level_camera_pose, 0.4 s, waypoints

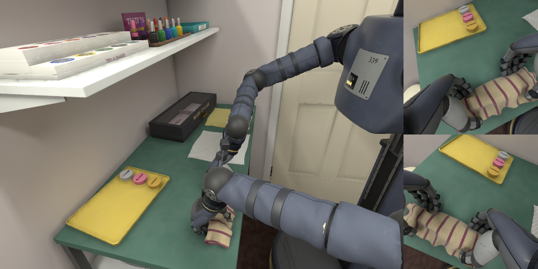R 45 529 533, 26 88 -39, -89 38 27, 54, tips 15 12 124, 21 81 125, 4 82 125, -12 82 121, -27 84 110. L 13 529 420, 43 89 18, 89 -37 -27, 55, tips 15 -12 125, 21 -82 126, 4 -83 125, -13 -82 122, -28 -84 110. Base. Camera 1021, -3 50 87, 100 6 0
R511632383526588461411538527054t500500500i500500500m500500500r500500500l500500500 L503632355543589518589463473055t500500500i500500500m500500500r500500500l500500500 B500500500

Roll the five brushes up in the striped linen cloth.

R511632383532586460414544526055t500500501m500501500r500499500 L503632355548586516586457474054i500501500m501503500
